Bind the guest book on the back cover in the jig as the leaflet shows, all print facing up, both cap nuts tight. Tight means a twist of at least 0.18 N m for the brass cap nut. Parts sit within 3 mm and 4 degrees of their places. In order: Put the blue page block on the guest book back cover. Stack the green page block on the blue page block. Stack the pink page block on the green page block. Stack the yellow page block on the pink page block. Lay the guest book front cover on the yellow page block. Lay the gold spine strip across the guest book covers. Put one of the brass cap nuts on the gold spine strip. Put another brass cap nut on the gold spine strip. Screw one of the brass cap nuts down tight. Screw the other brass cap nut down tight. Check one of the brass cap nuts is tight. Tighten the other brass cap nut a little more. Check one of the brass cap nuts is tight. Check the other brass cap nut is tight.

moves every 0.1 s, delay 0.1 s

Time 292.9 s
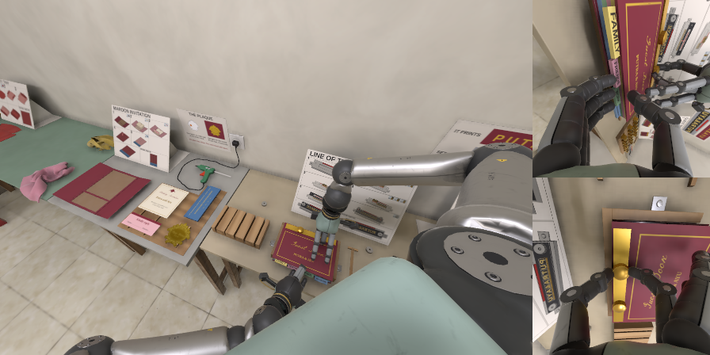C547 R557669335499600495475494403019t500481644i523596634m500517646r477596635e620564318 L533672303549558565534419547016t500518644i523484647m500484647r477484646e420626246 E474546

R499498499500504500500i500493505r500493504
R499498499501507500500i500493504r500493504
R499498499501508500500i500493504r500493504
R499498499500509500500i500493504r500493504
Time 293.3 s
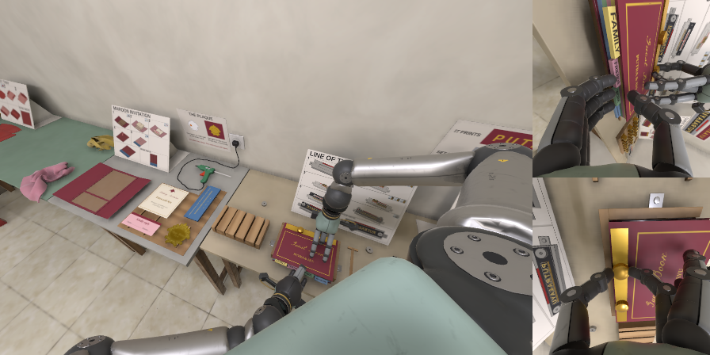C547 R557669335498600495468495406018t500481644i523588640m500517646r477587640e620564318 L533672303549558565534419547016t500518644i523484647m500484647r477484646e420626246 E474546

R499498499500508500500i500493504r500493504
R500498499500507500500
hold
hold
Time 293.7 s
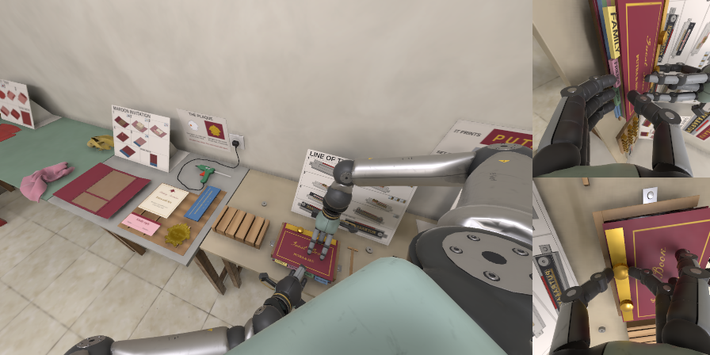C547 R557669335498600495458494410018t500481644i523581644m500517646r477580644e620564318 L533672303549558565534419547016t500518644i523484647m500484647r477484646e420626246 E474546

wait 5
R499497499501502500500
R499497499501504500500
R500498499500505500500
R500498499500504500500
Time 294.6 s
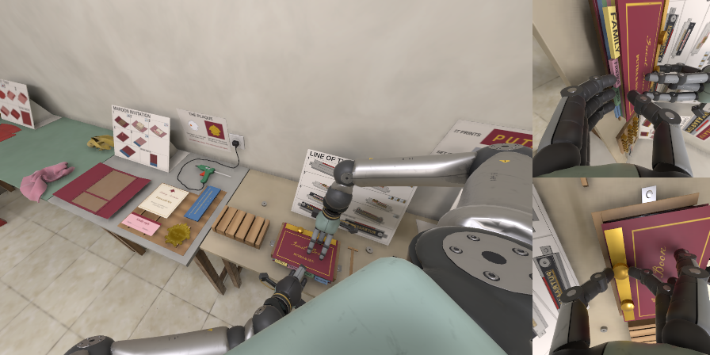C547 R557669335498600496455495411018t500481644i523580644m500517646r477580645e620564317 L533672303549558565534419547016t500518644i523484647m500484647r477484646e420626246 E474546

hold
hold
R499498499500505500500
R499498499500508500500
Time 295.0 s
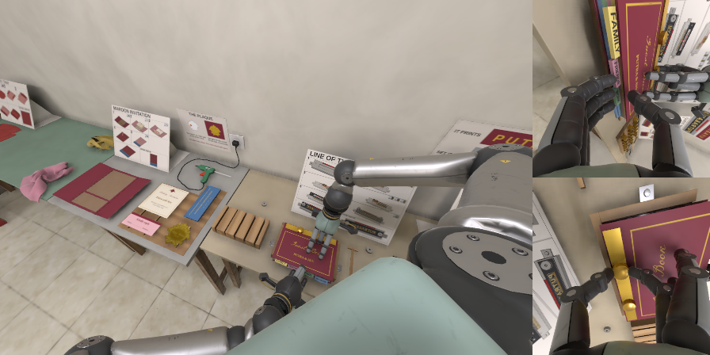C547 R557669335497600495453495412018t500481644i523580644m500517646r477580645e621564317 L533672303549558565534419547016t500518644i523484647m500484647r477484646e420626246 E474546

R499498499500510500500
R499498499500511500500
R499498499500509500500
R499498499500507500500 Li500507497
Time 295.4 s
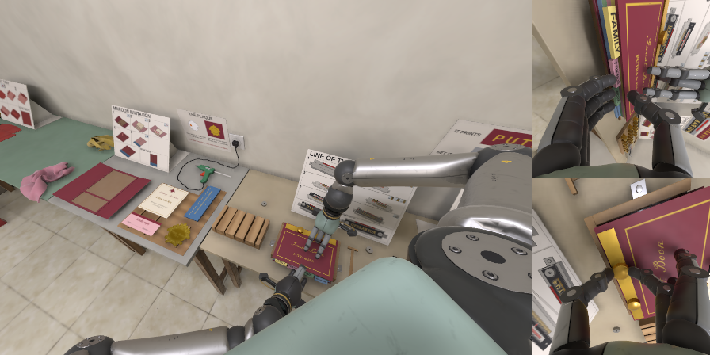C547 R557669335497600496441494419018t500481644i523580644m500517646r477580645e621564317 L533672303549558565534419547016t500518644i523484647m500484647r477484646e420626246 E474546

hold
hold
Rt500520492i500499500m500470485r500499500 Li500507498
Rt500507498m500489496
R500497499501499500500t500499500i500501500m500500501r500501500
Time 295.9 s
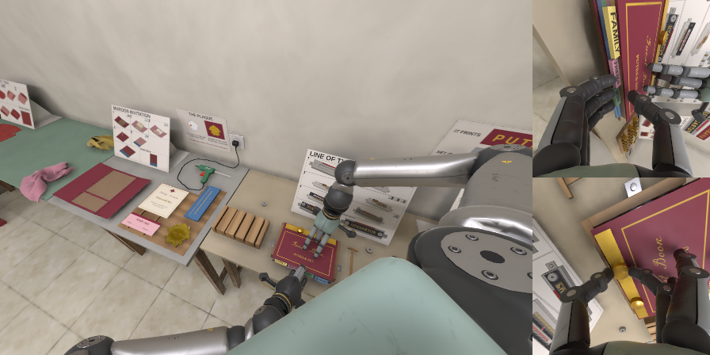C547 R557669335496600496437494423019t500481644i523579645m500517646r477579645e621564317 L533672303549558565534419547016t500518644i523484646m500484647r477484646e420626246 E474546

R500495499501497500500i500501500m500501500r500501500
R500488499t500500499
R498482499500498500500t500500499m500500499
R494484500500494499500t500497500i500506497m500504500r500506497
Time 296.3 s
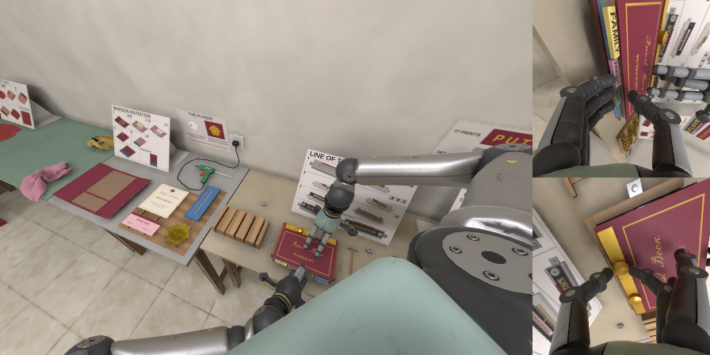C547 R557666335496600496439495421021t500480644i523580644m500518646r477580645e622563316 L533672303549558565534418547016t500518644i523484646m500484647r477484646e420626246 E474546

R490491503500489499500i500512493r500512493
R486496505499485500500t500497501i500513492r500513492 Li500508498
R485498505499484500500i500510493r500512492
R485499505500483500500i500509493m500501500r500511492e486502514
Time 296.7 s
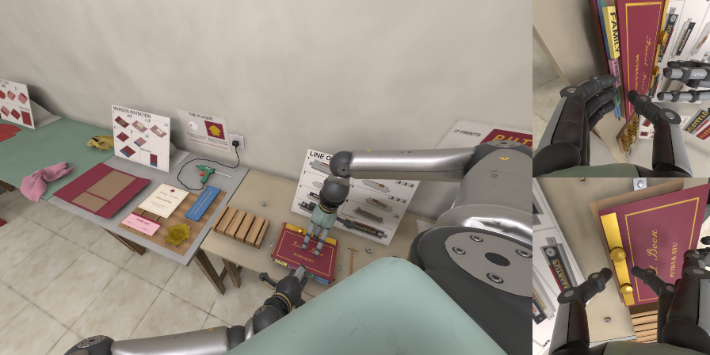C546 R552663337497600495454494411028t500477645i523592638m500522647r477591638e619563319 L533672303549558565534418547016t500518644i523484646m500484647r477484646e420626246 E474546

R486499504501483500500t500499500i500509493r500509492e486501513
R486499505500484500500i500507494
R485500505500484500500r500503497
R485499505500484500500
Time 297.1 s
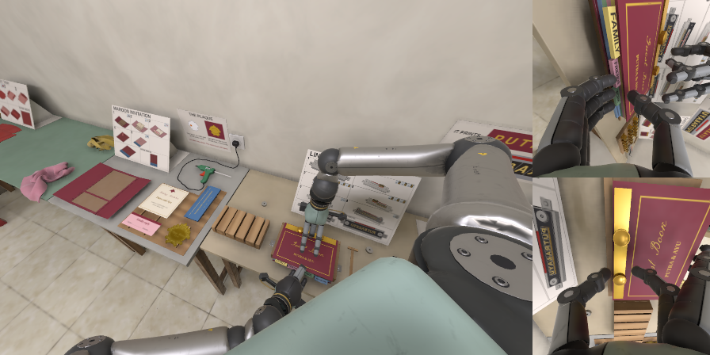C546 R546663340499600495478494403029t500476645i523601631m500523647r477598633e613564325 L533672303549558565534418547016t500518644i523484647m500484647r477484646e420626246 E474546

R486499504500484500500i500502498
R487499504500486500500i500503498
R489501503501488500500
R492507502501491500500i500504496
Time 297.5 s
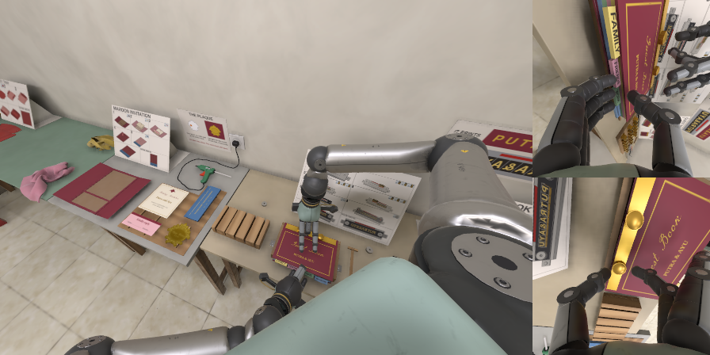C547 R540663342500600494501494400029t500476645i523600632m500523647r477599632e607566330 L534672303549558565534418547016t500518644i523484647m500484647r477484646e420626246 E474546

R496513500500495500500i500502498
R498514500
R499511499r500504496
R500506499
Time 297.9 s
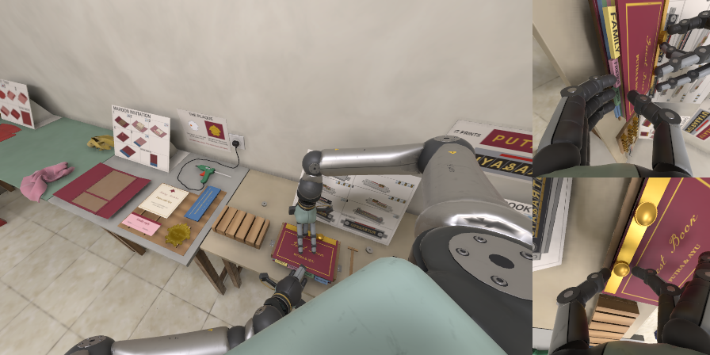C547 R539668343500600494507494400029t500476645i523602629m500523647r477599632e604568331 L534672303549558565534419547016t500518644i523484647m500484647r477484646e420626246 E474546

hold
hold
hold
R500499499500499500500t500503500m500496500r500504497
Rt500505500m500495500
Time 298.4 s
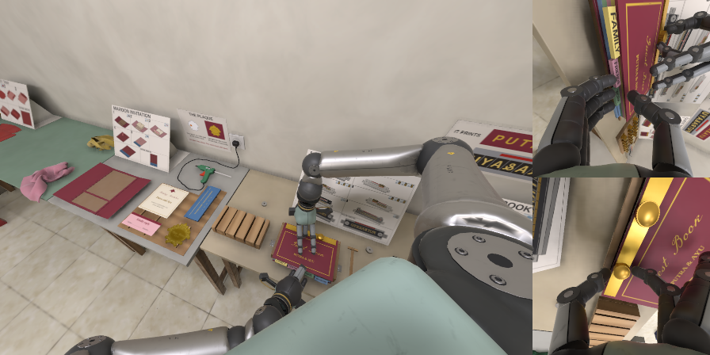C547 R539669343500600495507495400029t500476645i523602629m500523647r477599632e604569331 L534672303549558565534418547016t500518644i523484647m500484647r477484646e420626246 E474546

Rm500495500
Rt500505500m500499500
R499499499501501499500t500501500m500498499
Rt500510497i500498502m500483494r500498502
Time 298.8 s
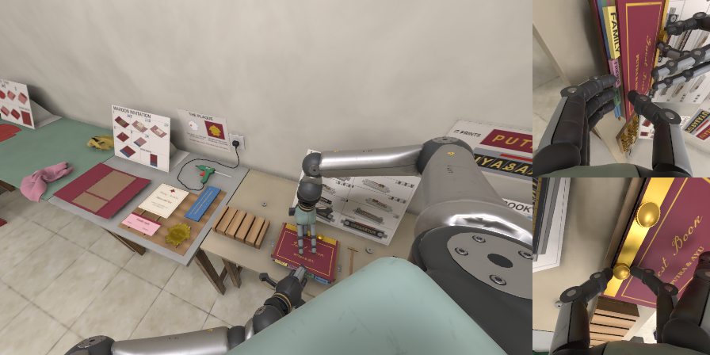C546 R539669343501600495507495400023t500480645i523602629m500521647r477602629e604569331 L533672303549558565534419547016t500518644i523484647m500484647r477484646e420626246 E474546

Rt500519492i500494505m500468485r500495504
R500499499t500526487m500460477r500494505
Ri500494505m500462478r500494505
R500499499500501500500t500526487i500494505m500461477r500494505
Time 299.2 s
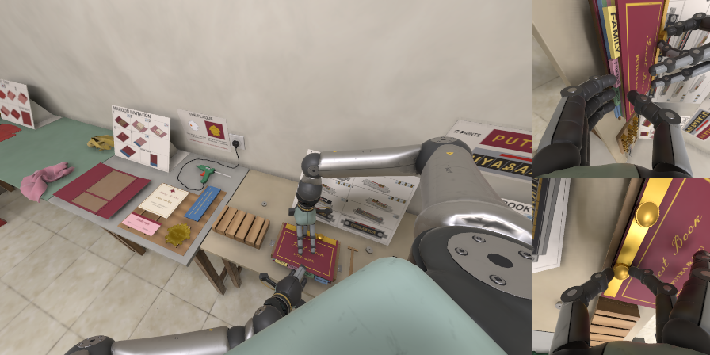C546 R539669343501600495507495400019t500481644i523597634m500518646r477598633e603569331 L534672303549558565534418547016t500518644i523484647m500484647r477484646e420626246 E474546

R500499499500504500500i500493505r500494505
R500498499500507500500i500493505r500493505
R500498499500509500500
R499499499500509500500i500495503
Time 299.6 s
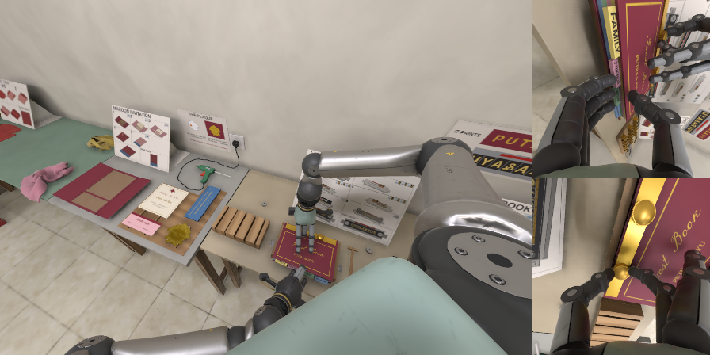C547 R539669343501600495500495400018t500482644i523590639m500518646r477591639e604569331 L534672303549558565534419547016t500518644i523484647m500484647r477484646e420626246 E474546

R499499499500508500500
R500498499500507500500r500498501
Ri500497502 Li500507497
Ri500497502r500498501
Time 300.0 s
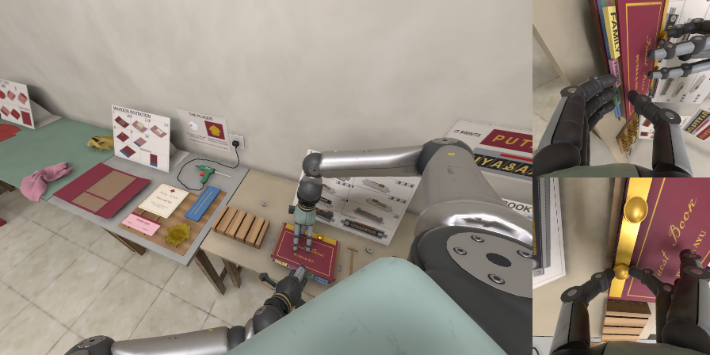C547 R539669343500600495489495401018t500482644i523586642m500518646r477588641e604570331 L533672303549558565534419547016t500518644i523484647m500484647r477484646e420626246 E474546

Rr500497502
Ri500499500r500496502
R499499499501501500500
R499499499501503500500
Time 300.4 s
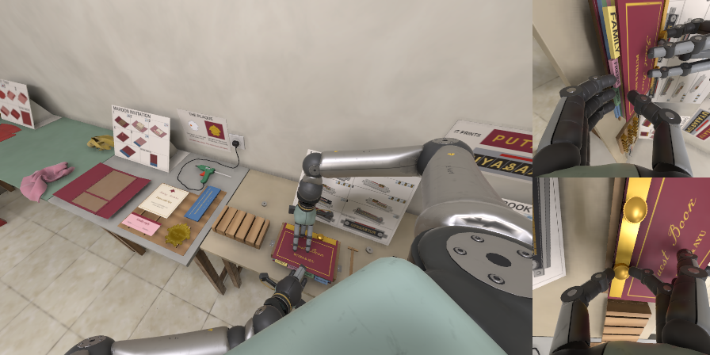C547 R539669343500600495488495401018t500482644i523583643m500518646r477583643e604570331 L534672303549558565534418547016t500518644i523484646m500484647r477484646e420626246 E474546

R500498499500504500500i500498501r500498501
R500499499500504500500 Li500508498
R500499499500504500500i500496502r500497501
R500498499500503500500
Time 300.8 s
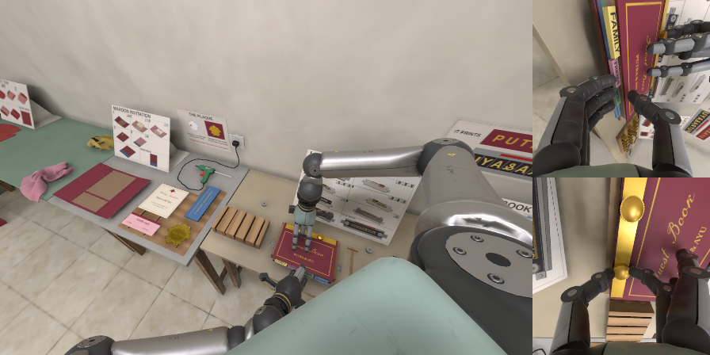C547 R539669343500600495484495401018t500482644i523582644m500518646r477582644e604570331 L534672303549558565534418547016t500518644i523484646m500484647r477484646e420626246 E474546

hold
Rr500498501
hold
R499499499501501500500
R499499499501504500500
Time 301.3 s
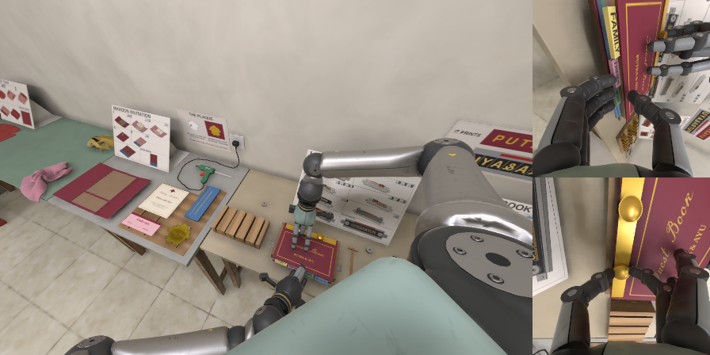C547 R539669343500600495482495402018t500482644i523579645m500518646r477578645e604570331 L534672303549558565534418547016t500518644i523484646m500484647r477484646e420626246 E474546

R499498499500508500500
R499498499500511500500 Li500508498
R499499499500513500500e500497501
R499499499500513500500
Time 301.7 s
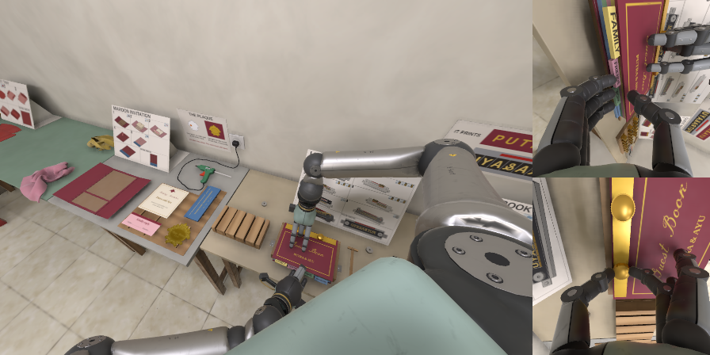C547 R539669343499600495470495405018t500482644i523579645m500518646r477578645e605570330 L533672303549558565534419547016t500518644i523484647m500484647r477484646e420626246 E474546

R500498499500512500500
R500498499501510500500
R499499499501508500500
R499499499500505500500
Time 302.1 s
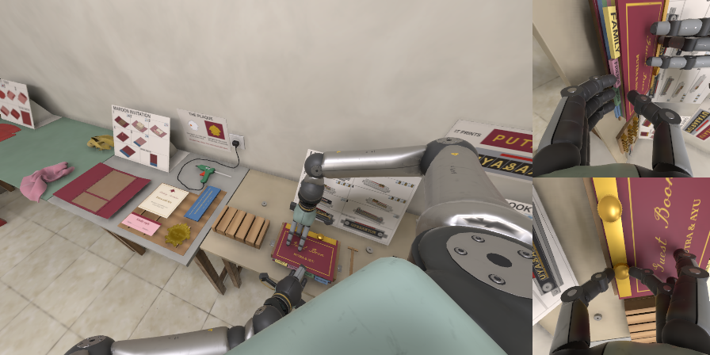C547 R539669343498600496454495411018t500482644i523579645m500518646r477578645e605569330 L533672303549558565534419547016t500518644i523484647m500484647r477484646e420626246 E474546

hold
hold
hold
R500498499500502500500
R500498499500504500500
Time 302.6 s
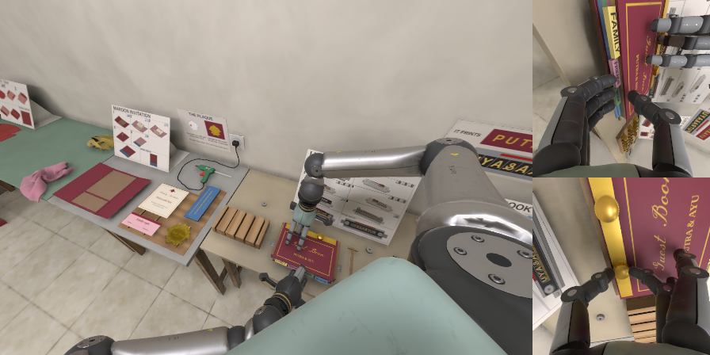C547 R539669343498600495453495412018t500482644i523579645m500518646r477578645e605569330 L533672303549558565534419547016t500518644i523484647m500484647r477484646e420626246 E474546

R499499499500505500500 Li500507498
R499499499501505500500
R499498499501504500500
R500498499500502500500
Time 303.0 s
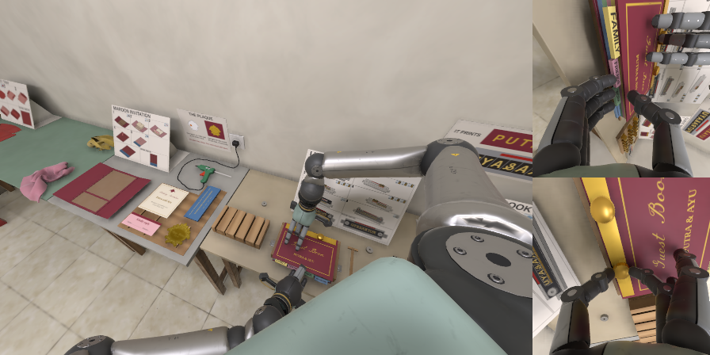C547 R539669343498600496448495415018t500482644i523579645m500518646r477578645e605569330 L533672303549558565534419547016t500518644i523484647m500484647r477484646e420626246 E474546

hold
hold
R500499499500503500500
R499499499500505500500
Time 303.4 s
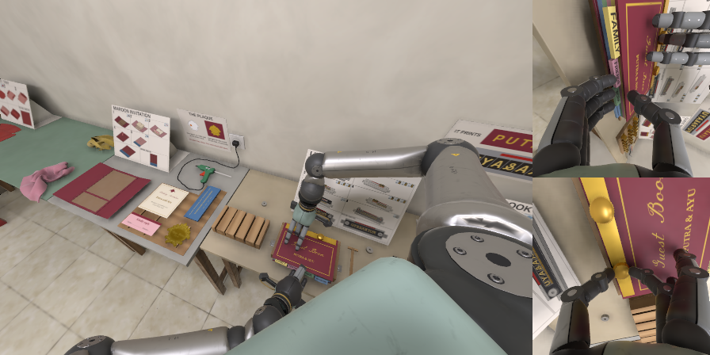C547 R539669343498600496446495416018t500482644i523579645m500518646r477578645e606569330 L533672303549558565534419547016t500518644i523484647m500484647r477484646e420626246 E474546

R499498499500505500500
R500499499501504500500
R500499499501503500500
R500498499500502500500
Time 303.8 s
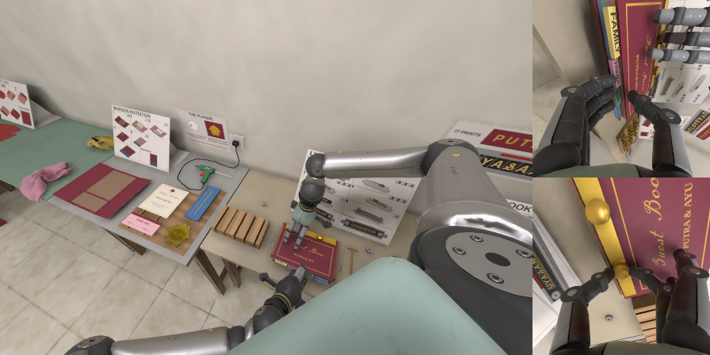C547 R539669343497600496442495419018t500482644i523579645m500518646r477578645e606569330 L533672303549558565534419547016t500518644i523484647m500484647r477484646e420626246 E474546

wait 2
Rt500513495m500478491 Li500507497
R499499499500500500500t500499500m500499500
R499498499500498500500m500501500
R500496499501498500500
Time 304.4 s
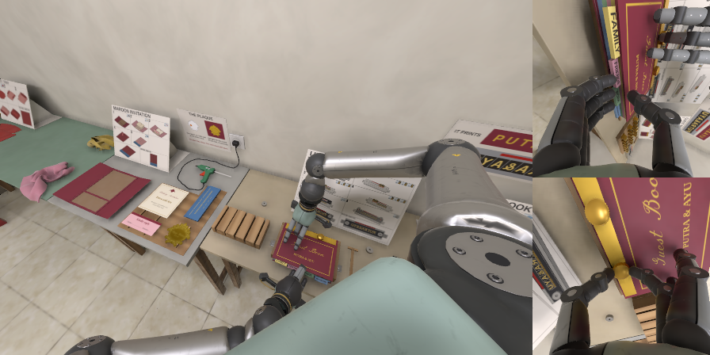C547 R539669343497600496442495418021t500480644i523579645m500519647r477578645e606569330 L533672303549558565534419547016t500518644i523484646m500484647r477484646e420626246 E474546

R500488498501498500500t500500499 Li500507498
R501481498500498500500t500499500m500500499
R506484496500493500500t500497500i500507497m500503500r500507496
R512492493500488500500t500496500i500514492r500514492
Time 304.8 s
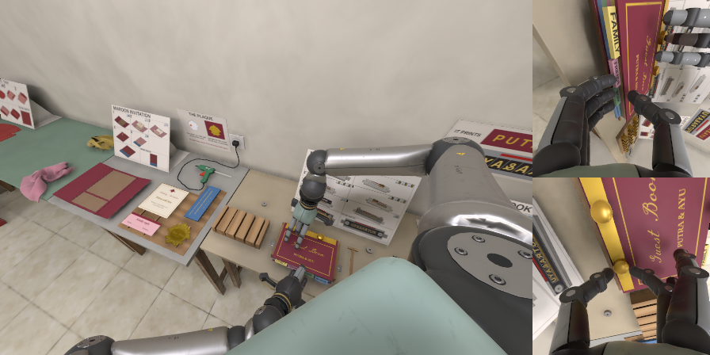C547 R539665343497600496445495417022t500480644i523579645m500520646r477578645e607567329 L534672303549558565534418547016t500518644i523484646m500484647r477484646e420626246 E474546

R516497492500485500500t500497500i500517489r500519488
R517498492499483499500r500516490
R517499492500483499500t500499501i500510492r500511492
R516499492500483500500t500499501i500507494r500506495
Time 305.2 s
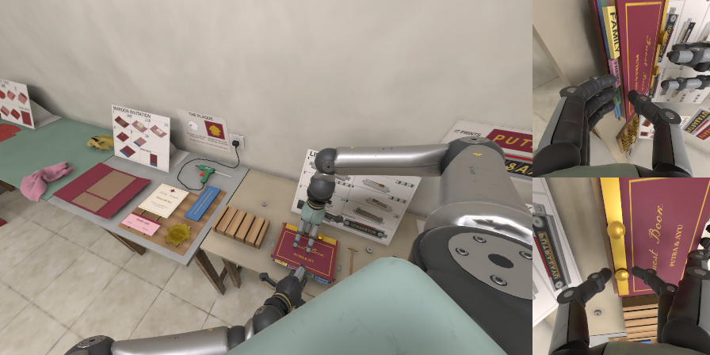C546 R545663340498600495464495407028t500477644i523595635m500522647r477595635e612565326 L533672303549558565534418547016t500518644i523484646m500484647r477484646e420626246 E474546

R516499492500483500500r500504497 Li500508498
R517499492500484500500
R515499492500485500500
R513501493500487500500
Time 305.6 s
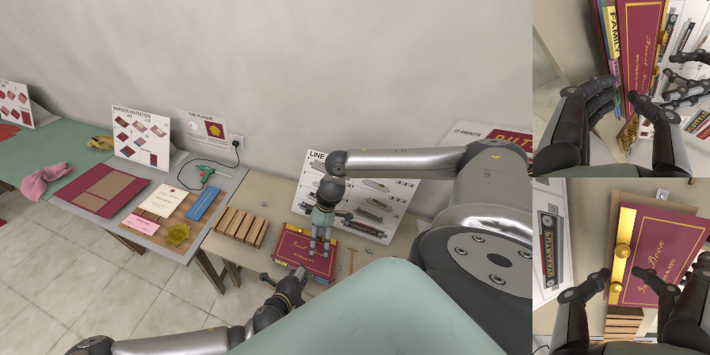C546 R553663337499600495489495401029t500476645i523602630m500522647r477602630e618563321 L533672303549558565534418547016t500518644i523484647m500484647r477484646e420626246 E474546

R509507496500491499500
R505512497500495499500
R502514498500497500500
R500512499
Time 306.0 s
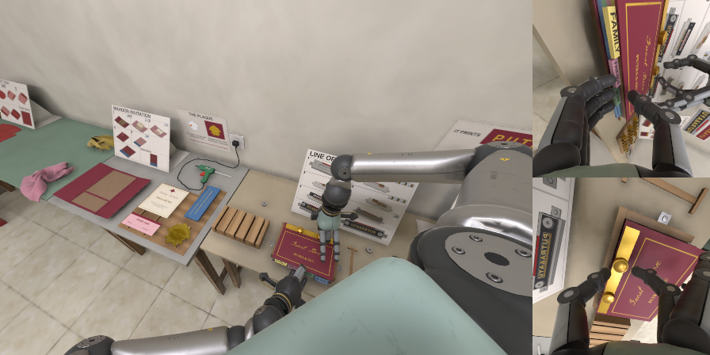C546 R557666335501600495504495400029t500476645i523602630m500522647r477602629e619563319 L533672303549558565534418547016t500518644i523484647m500484647r477484646e420626246 E474546

hold
R500501499
hold
hold
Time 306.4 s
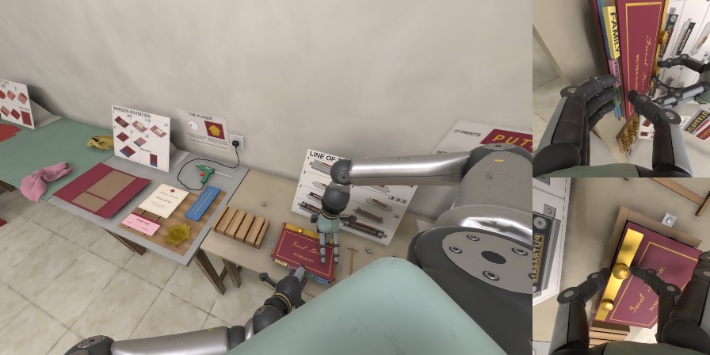C546 R557669335501600495505495400029t500476645i523602630m500523647r477602629e619564319 L533672303549558565534419547016t500518644i523484647m500484647r477484646e420626246 E474546

hold
hold
R499499499
hold
R499500499
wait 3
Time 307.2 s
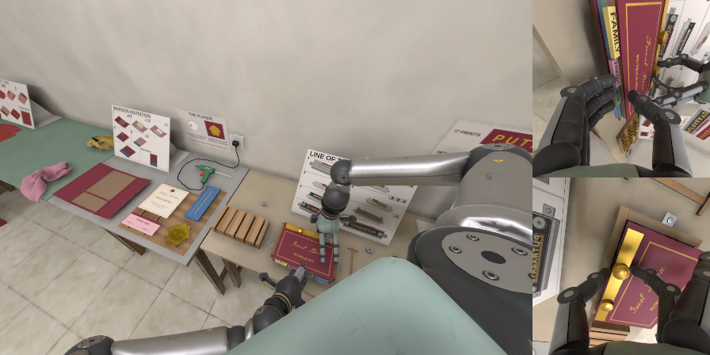C546 R557669335501600495505495400029t500476645i523602630m500523647r477602629e619565319 L533672303549558565534418547016t500518644i523484647m500484647r477484646e420626246 E474546

R500498499500501500500t500504500m500497500
Rt500505500m500495500
Rt500505500
Rt500503500m500495500
R499499498500501500500t500505498m500493498
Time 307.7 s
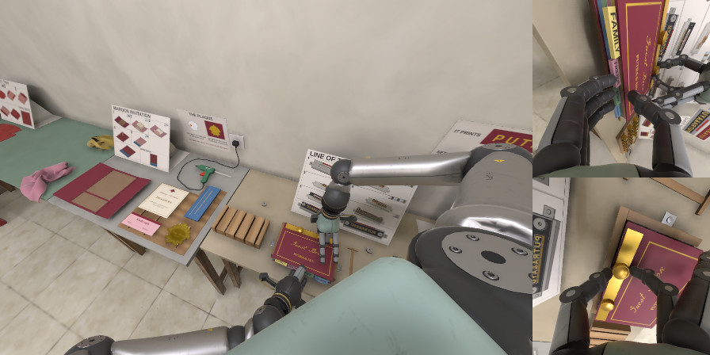C546 R557669335500600495504495400023t500479645i523602630m500520647r477602629e619564319 L533672303549558565534418547016t500518644i523484647m500484647r477484646e420626246 E474546

Rt500515494i500496503m500478491r500497503
Rt500525488i500494505m500466481r500494505
Rt500527487i500494505m500463478r500494505
R500499499500501500500t500528486i500494505m500463478r500494505
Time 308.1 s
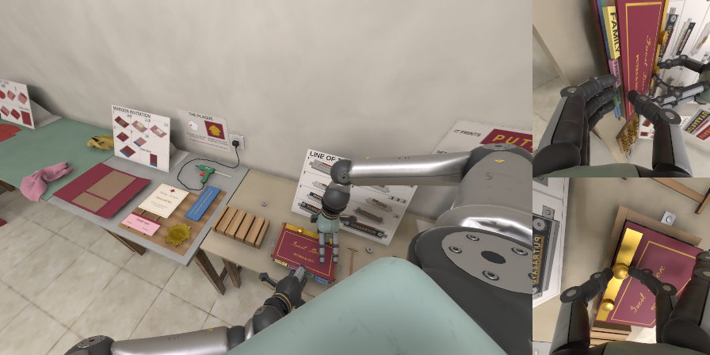C547 R557669335500600495503495400019t500480645i523599632m500517646r477600631e619564319 L533672303549558565534419547016t500518644i523484647m500484647r477484646e420626246 E474546

Rt500527487i500494505r500494505
R500499499500503500500i500493505r500494505
R500499498500505500500i500493504r500494504
R500498498500505500500
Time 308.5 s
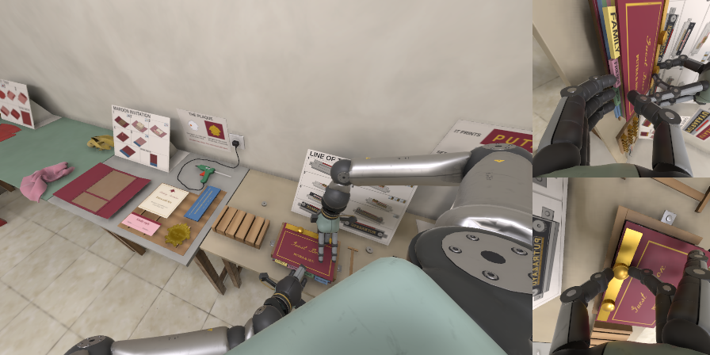C547 R557669335500600495499495400019t500481644i523591639m500517646r477592638e619564319 L533672303549558565534419547016t500518644i523484647m500484647r477484646e420626246 E474546

R500499498500505500500i500495503r500497502
Ri500493504r500496503
hold
Ri500496502r500498501
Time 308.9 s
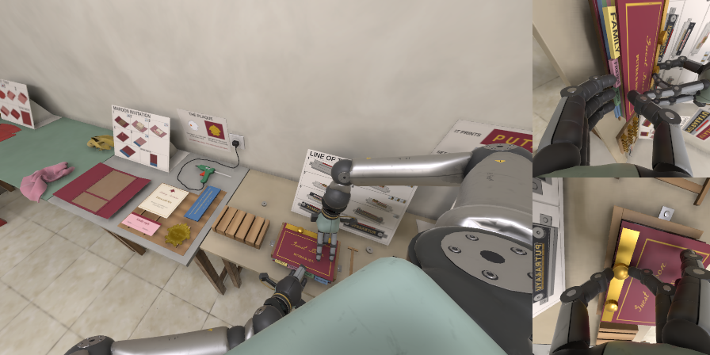C547 R557669335500600495494495400018t500481644i523585642m500517646r477589640e619564318 L533672303549558565534419547016t500518644i523484647m500484647r477484646e420626246 E474546

Ri500498501r500502499
R500499499500501500500
R500499499500503500500i500498501
R500498498500504500500
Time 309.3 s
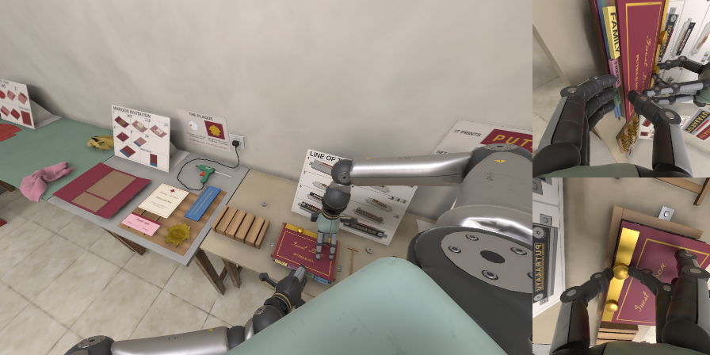C547 R557669335500600495494495400018t500481644i523581644m500517646r477586642e619564318 L533672303549558565534419547016t500518644i523484647m500484647r477484646e420626246 E474546

R500498498500505500500
R500499499500505500500
hold
hold
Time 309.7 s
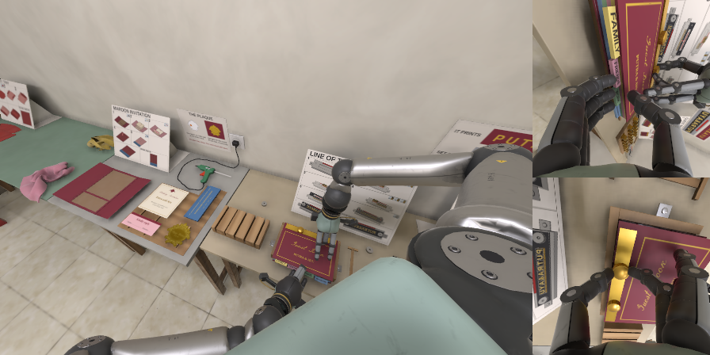C547 R557669335499600494487494401018t500481644i523579645m500517646r477588641e620564318 L533672302549558565534419547016t500518644i523484647m500484647r477484646e420626246 E474546

R499499498501502500500
R499499498501504500500
R500499499500505500500
R500499499500505500500
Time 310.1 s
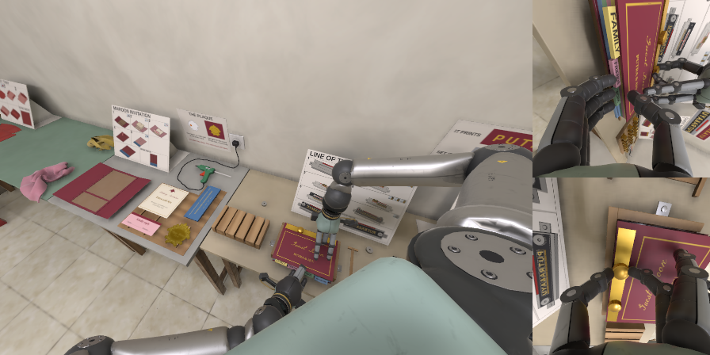C547 R557669335499600495485495401018t500481644i523579645m500517646r477588641e620564318 L533672303549558565534419547016t500518644i523484647m500484647r477484646e420626246 E474546

R499498498500504500500
hold
hold
R500499499500502500500
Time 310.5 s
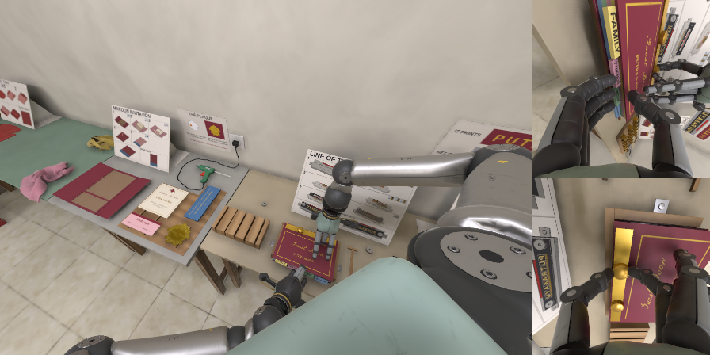C547 R557669335499600495480495402018t500481644i523579645m500517646r477588641e620564318 L533672303549558565534419547016t500518644i523484647m500484647r477484646e420626246 E474546

R500499499500504500500
R499498499500505500500
R499499499500505500500
hold
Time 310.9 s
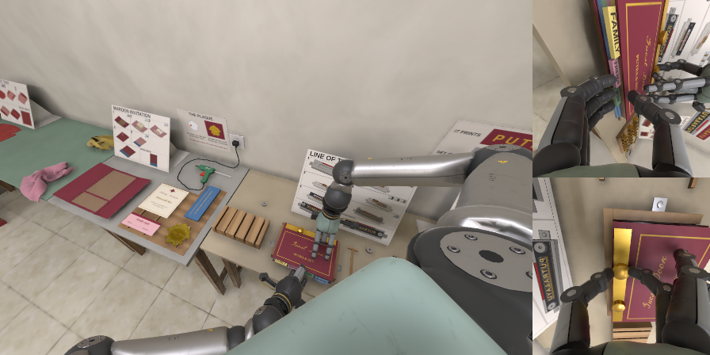C547 R557669335499600495475495403018t500481644i523579645m500517646r477588641e620564318 L533672303549558565534419547016t500518644i523484647m500484647r477484646e420626246 E474546

hold
R500498498500503500500
R500499498500505500500
R500499499500505500500
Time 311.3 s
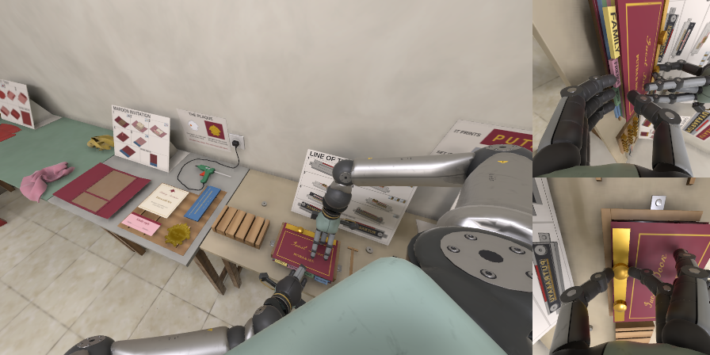C547 R557669335498600495472495404018t500481644i523579645m500517646r477588641e620564318 L533672303549558565534419547016t500518644i523484647m500484647r477484646e420626246 E474546

R500498499500504500500
R500499498500503500500
hold
hold
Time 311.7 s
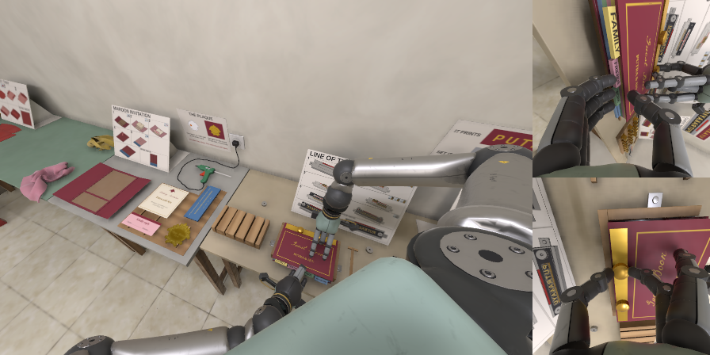C547 R557669335498600495467494406018t500481644i523579645m500517646r477588641e620564317 L533672303549558565534419547016t500518644i523484647m500484647r477484646e420626246 E474546

R499499499500503500500
R499499499500505500500
R500498498501505500500
R500499498501505500500
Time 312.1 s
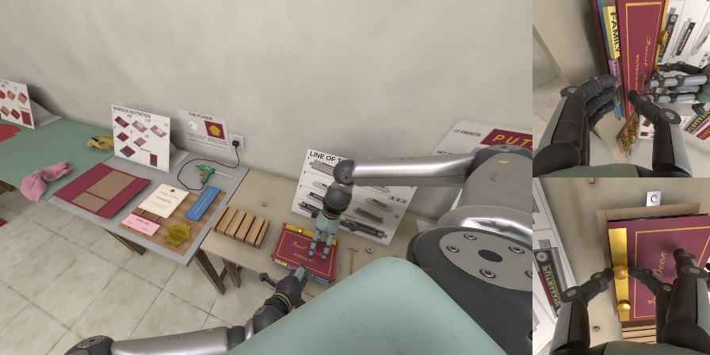C547 R557669335498600495464494407018t500481644i523579645m500517646r477588641e620564317 L533672303549558565534419547016t500518644i523484647m500484647r477484646e420626246 E474546

hold
hold
R500499499500503500500
R500499499500505500500
